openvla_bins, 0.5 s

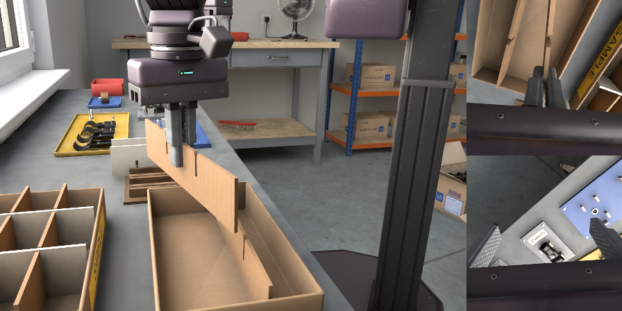R -45 -320 1175, -1 95 32, -39 29 -87, 110. L -65 0 526, -1 95 32, -87 15 -46, 3. Base. Camera 298, 1 -95 -31

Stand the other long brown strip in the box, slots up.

128 128 128 128 128 128 255 142 149 97 127 180 146 1 128 128 128
